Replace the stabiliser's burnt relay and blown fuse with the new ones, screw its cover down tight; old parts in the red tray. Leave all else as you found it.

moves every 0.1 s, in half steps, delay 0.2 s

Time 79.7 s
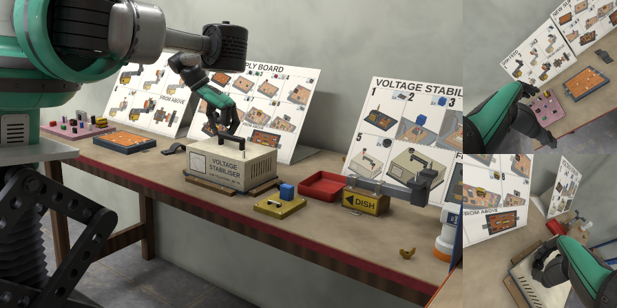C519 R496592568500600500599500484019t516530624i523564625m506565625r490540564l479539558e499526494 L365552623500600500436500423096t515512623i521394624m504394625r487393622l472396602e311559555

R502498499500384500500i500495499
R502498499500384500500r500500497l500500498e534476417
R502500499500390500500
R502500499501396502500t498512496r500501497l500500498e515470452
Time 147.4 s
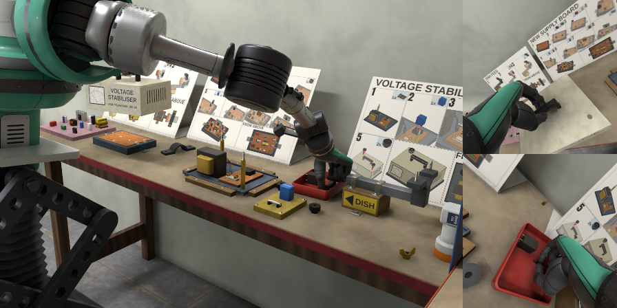C519 R565619527507600495565500576000t518537606i519554608m507545562r490543556l478542551e512533443 L427551592500600500453500411008t515464624i524441625m508441626r491466565l479460553e334516591

Rt500495500i499506500m500500501
Ri499508500m500499505r500500503l500499501
Rt500499500i499508500m500499506r500499504l501498505
Rm500500506r500498507l500498504
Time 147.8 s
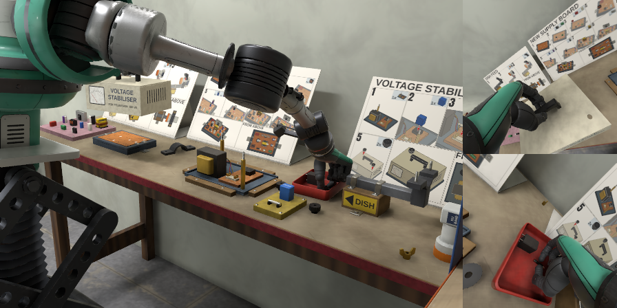C519 R565619527507600494565500576004t518533606i518558608m507545563r490543556l478542551e512533443 L427551592500600500453500411008t515464624i524441625m508441626r491466565l479460553e334516591

Ri500503500m500500506l501498506
Rm500499505r500500503
R500498500i500499500m500500503r500500502l501499504
R499486498i500497500m500500503r500500502
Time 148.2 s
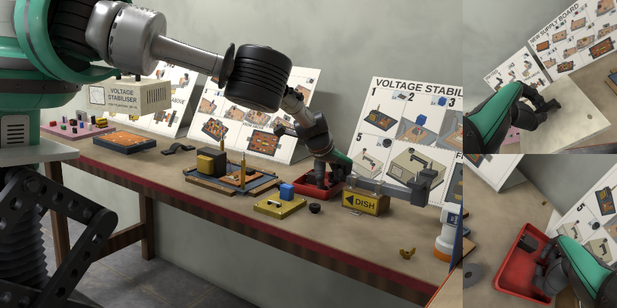C519 R565619527507600494565500576007t518533606i518564608m507544571r490541563l479539557e512533443 L427551592500600500453500411008t515464624i524441625m508441626r491466565l479460553e334516591

R499470498
R499452498r500499501
R499440498r500499501
R499422498
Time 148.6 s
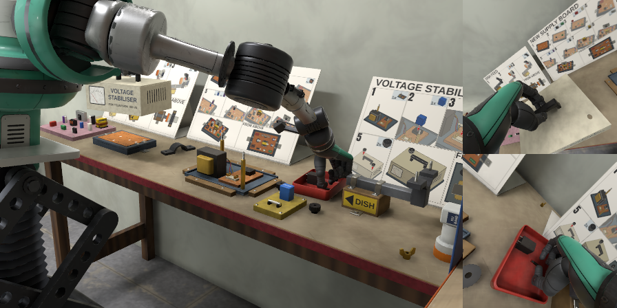C519 R564615527507600495565500576005t518533606i518562608m507544574r490541565l479539559e512532442 L428551592500600500453500411008t515464624i524441625m508441626r491466565l479460553e334516591

R500404500
R499394498
R499392498
R486396505
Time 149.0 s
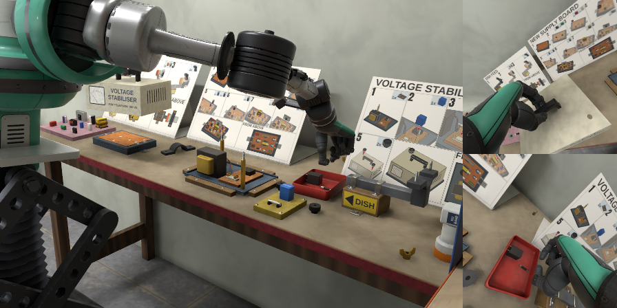C519 R564598527507600495565499576005t518533606i518562608m507544575r490540566l479539560e512527437 L428551592500600500453500411008t515464624i524441625m508441626r491466565l479460553e334516591

R469402515501500502500e501468487
R445424527503500505500
R425448536505500507500
R416470540505500507500
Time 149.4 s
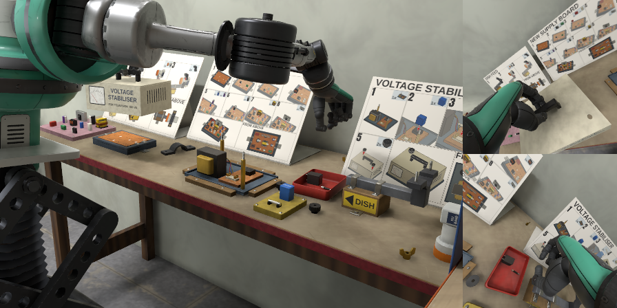C519 R560578529507600496565499576005t518533606i518562608m507544575r490540566l479539560e513521433 L428551592500600500453500411008t515464624i524441625m508441626r491466565l479460553e334516591

R419480541505500507500
R436488534505500507500
R453494524
R474496511
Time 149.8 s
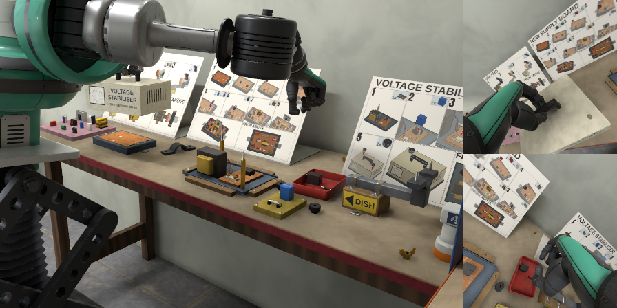C519 R544572537502600499565499576005t518533606i518562608m507544575r490540566l479539560e513519434 L427551592500600500453500411008t515464624i524441625m508441626r491466565l479460553e334516591

R491498504501500502500
hold
hold
hold
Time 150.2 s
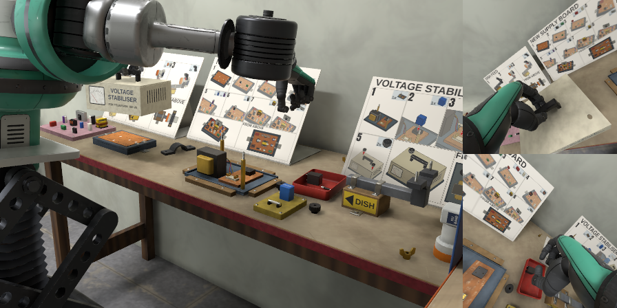C519 R539571539501600500565499576005t518533606i518562608m507544575r490540566l479539560e513520436 L427551592500600500453500411008t515464624i524441625m508441626r491466565l479460553e334516591

Rt500498503i500502504m500500502
Rt500488513i498514514m499503518
Rt500473518i502530517m497522540
Rt500462514i503538511m499544545
Rt498469505i505528502m500554531
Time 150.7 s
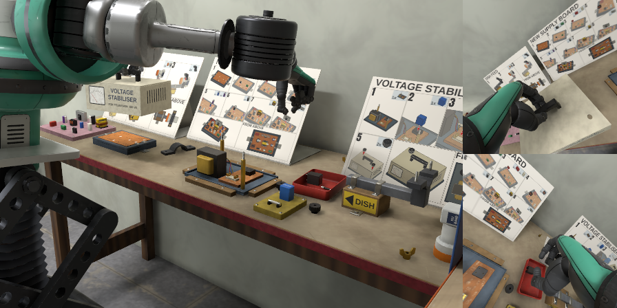C519 R539571539500600500565499576016t518526615i517571618m506544586r490540566l479539560e513520436 L427551592500600500453500411008t515464624i524441625m508441626r491466565l479460553e334516591

Rt497482499i505513499m502540511
Rt498492498i504503499m502523501
hold
hold
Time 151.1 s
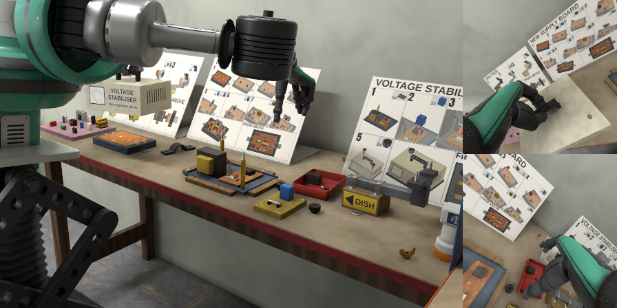C519 R539571539500600500565499576096t516491624i522604625m506600626r490540566l479539560e513520436 L427551592500600500453500411008t515464624i524441625m508441626r491466565l479460553e334516591

R494500482t500509501i500492501m500492500
R490502463500498500500t500515501i500486501m500488500
R486504439t499515501i500486501m500488500
R482506420500498500500t499512500i500489500m500488500
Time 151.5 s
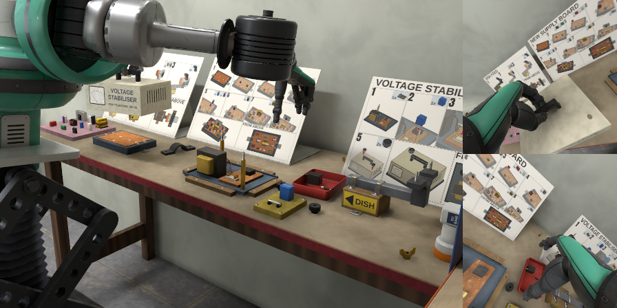C519 R539571537501600500565499576093t516493624i524600625m506601625r490540566l479539560e513520435 L428551592500600500453500411008t515464624i524441625m508441626r491466565l479460553e334516591

R478514407t500512500i500489500m500488500
R479524409498498501500t500513500i500489500m500488500
R482548427498498501500t500512500i500489500m500488500
R487572448t500510500i500489500m500488500
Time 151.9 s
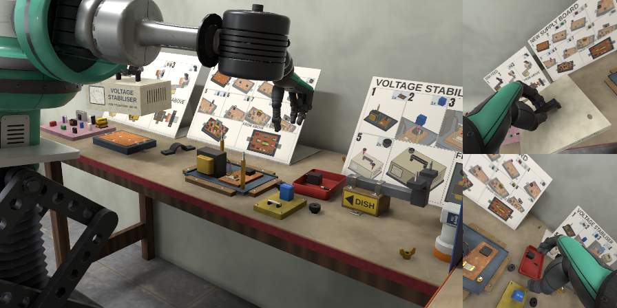C519 R535574521501600501565499576060t515510625i524584626m506585625r490540566l479539560e508517420 L427551591500600500453500411008t515464624i524441625m508441626r491466565l479460553e334516591

R493586473t500503500i500497500m500498500
R499584491t501517496i499491498m500492498r500500498l500501498
R500566500t500501500i500498500m500497500r499500500l500501500
R500544500t501507499i500494499m500495499r500500499
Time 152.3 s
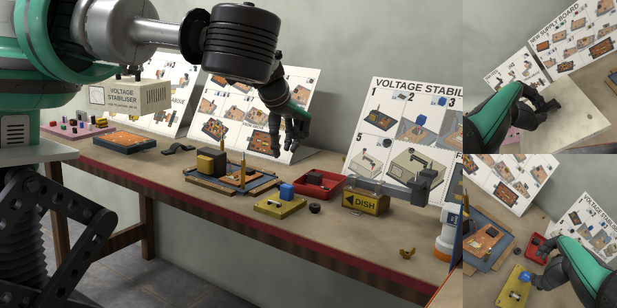C519 R533588512501600500564500577039t515520625i524574626m506575625r490540566l479539559e504516412 L427551592500600500454500411008t515464624i524441625m508441626r491466565l479460553e334516591

R499520498t501516495i499490498m500490497r500501498l500500498
R499506498t500497501i500501501m500501501r500500501l500500501
Rt499492502i500505501
Rm500506502
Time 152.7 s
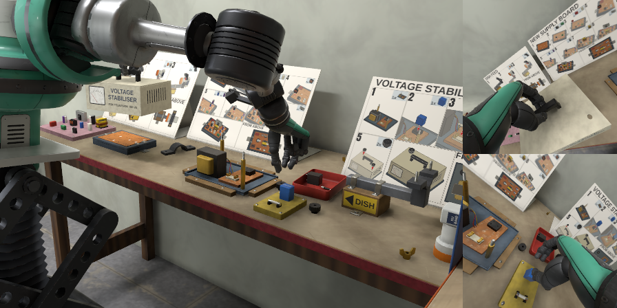C519 R533596512500600500564500577015t516535621i523564624m506566623r490541564l479539558e505519414 L428551592500600500453500411008t515464624i524441625m508441626r491466565l479460553e334516591

R502500499
R506514491500498500500t500498500
R510530480
R511542475501498502500
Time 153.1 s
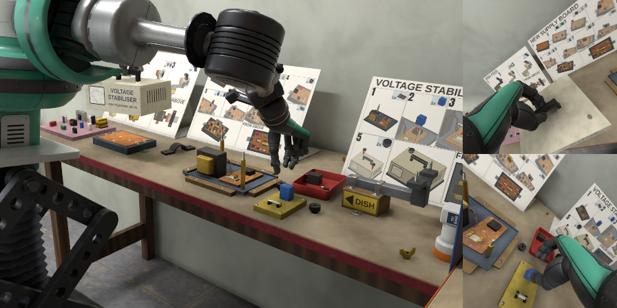C519 R533596512501600500564500577033t515523625i523571625m506571625r490540566l478539560e505519414 L427551592500600500453500411008t515464624i524441625m508441626r491466565l479460553e334516591

R509546479
R506542488
R502536496
R500520500
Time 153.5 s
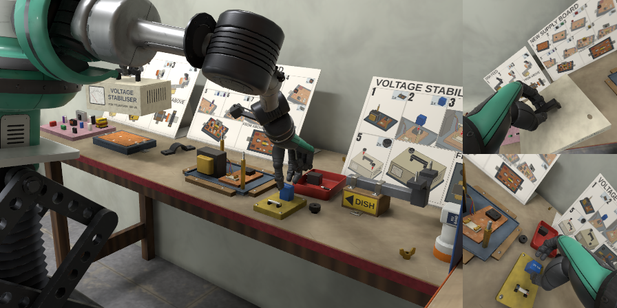C519 R535605507500600500563500578034t515523624i523571625m506571625r490540566l478539560e505519413 L427551591500600500453500411008t515464624i524441625m508441626r491466565l479460553e334516591

hold
hold
hold
Rt500506500i500495500m500495500
hold
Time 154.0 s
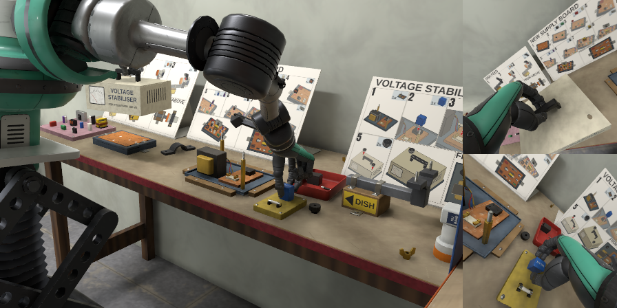C519 R535609507500600500563500578034t515523624i523571625m506571625r490540566l478539560e505521415 L427551592500600500453500411008t515464624i524441625m508441626r491466565l479460553e334516591

Ri500495500m500495500
R499500498t500505500i500495500m500495500
Rt500504500i500495500m500495500
Rt500504500i500495500m500495500
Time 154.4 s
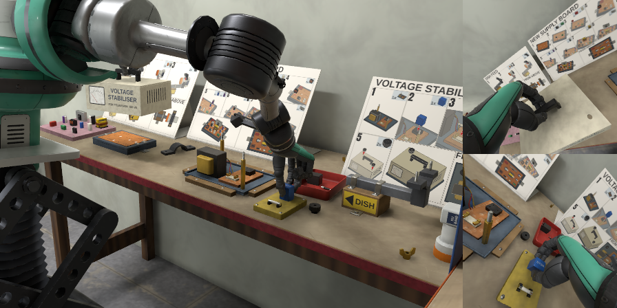C519 R535609507500600500563500578023t515528624i523566625m506566625r490540566l478539560e505521415 L427551592500600500453500411008t515464624i524441625m508441626r491466565l479460553e334516591

Rt501507498i500497499m500497499l501500499
Rt502523491i499490496m499491495r500500497l501500498
R500500500t505537483i498483493m499484492l501500497
Rt505539480i497480492m499481490r500500497
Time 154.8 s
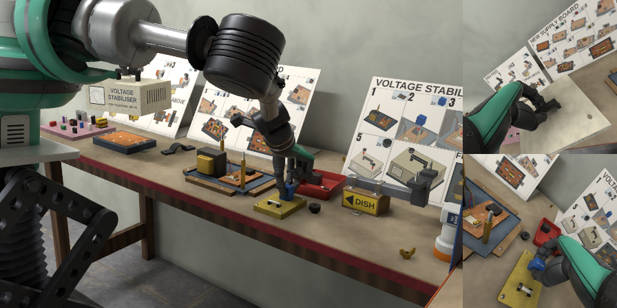C519 R535609507500600500563500578018t515530625i524563626m506563625r490540566l479539560e505521414 L427551592500600500453500411008t515464624i524441625m508441626r491466565l479460553e334516591

Ri497479492r500500497l501500497
Rr500500497
Rm498480490r500500497l500500498
Ri495480492r500500497l500500498
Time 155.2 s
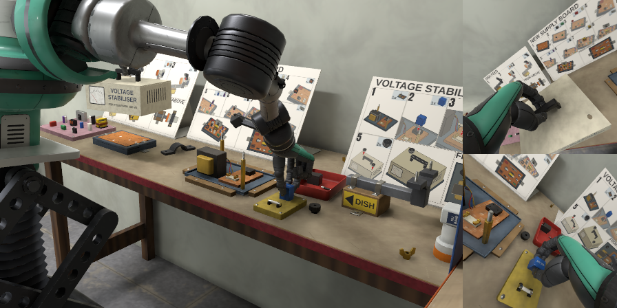C519 R535609507500600500563500578016t515532624i525563625m508563625r490540562l479540556e505521415 L427551592500600500453500411008t515464624i524441625m508441626r491466565l479460553e334516591

hold
R499492498r500501497l500501498
R499482498
R500472500
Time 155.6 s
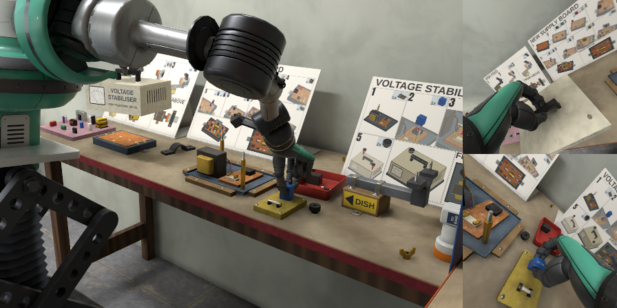C519 R535609507500600500563500578015t515532624i524562625m509563625r490540559l479540554e505521415 L428551592500600500453500411008t515464624i524441625m508441626r491466565l479460553e334516591

R500464500t507538480r500501499l500501498
R500446500
R500422497
R497406502r500501499
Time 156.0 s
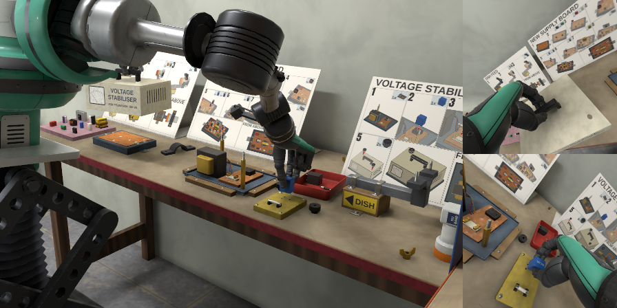C519 R535603507500600500563500578015t515532624i524562625m509563625r490541557l478541552e504519413 L427551592500600500453500411008t515464624i524441625m508441626r491466565l479460553e334516591

R493402510
R481420536
R466456566
R453486590500502500500e540520570
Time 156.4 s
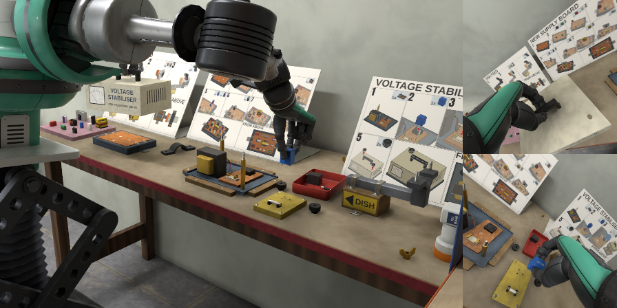C519 R534584509500600501563499578015t515532624i524562625m509563625r490542556l478541551e502515409 L427551591500600500453500411008t515464624i524441625m508441626r491466565l479460553e334516591

R451496596
R451494596
R447500594
R451504589501502502500
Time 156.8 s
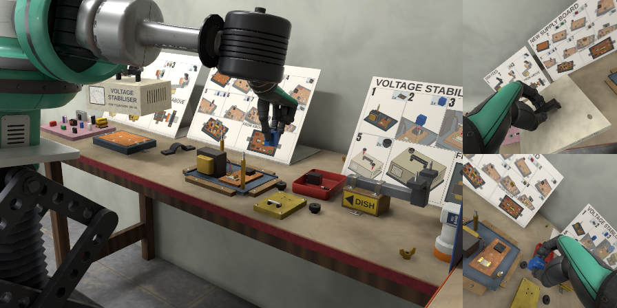C519 R525581527500600500564500577015t515532624i524562625m509563625r490542556l478541551e509518421 L428551592500600500453500411008t515464624i524441625m508441626r491466565l479460553e334516591

R456512580
R468528562
R481548538
R490560517
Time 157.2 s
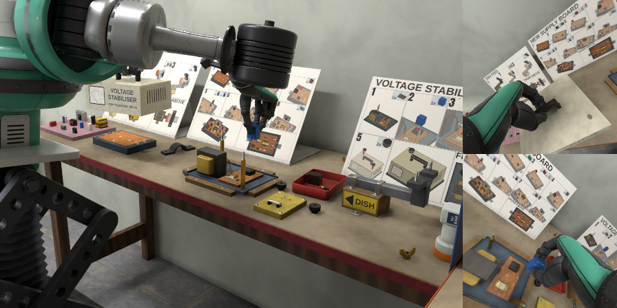C519 R516583544499600500564500577015t515532624i524562625m509563625r490542556l478541551e513524439 L427551592500600500453500411008t515464624i524441625m508441626r491466565l479460553e334516591

R496564505
R499560498
R499550498t507538481m496479490r499501500e497512507
R499532498
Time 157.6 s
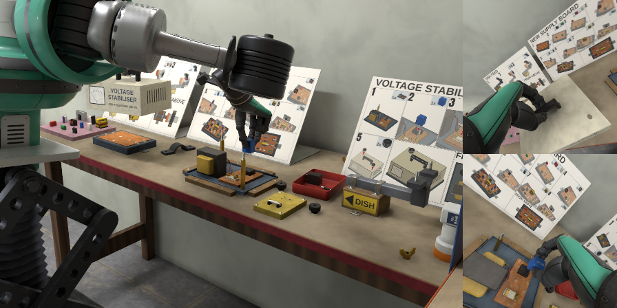C519 R514595548499600500564500577015t515532624i524562625m509563625r490542556l478541551e513529446 L428551592500600500453500411008t515464624i524441625m508441626r491466565l479460553e334516591

R500512500
hold
R500498500t505539480m498482491
hold
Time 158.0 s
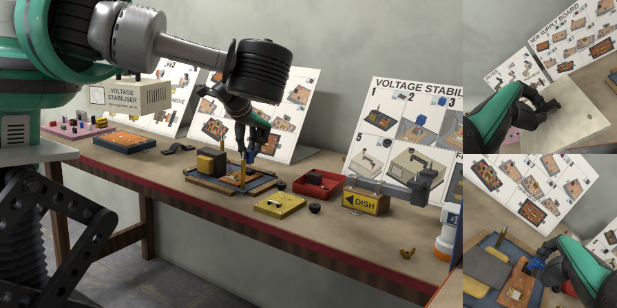C519 R514601548499600500564500577015t518532624i524563625m507561625r490543556l478541551e513531447 L427551592500600500453500411008t515464624i524441625m508441626r491466565l479460553e334516591

R500502500
R500506500m501484492
R500510497
R500510497499500498500t503538480
